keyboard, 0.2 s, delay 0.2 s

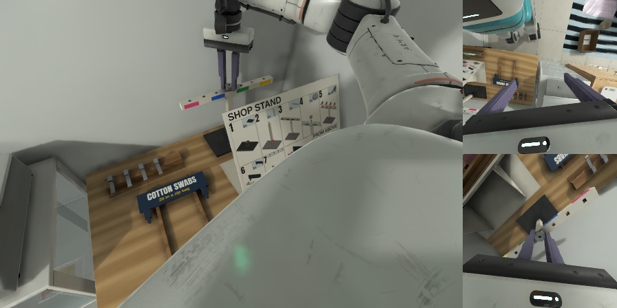R -8 340 583, 0 100 1, -94 0 34, 25. L -307 112 -21, 0 100 0, -70 0 -72, 128. Base. Head -46 50. Camera 574, 0 76 65, 100 0 0

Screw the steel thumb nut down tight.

R> e25 x6
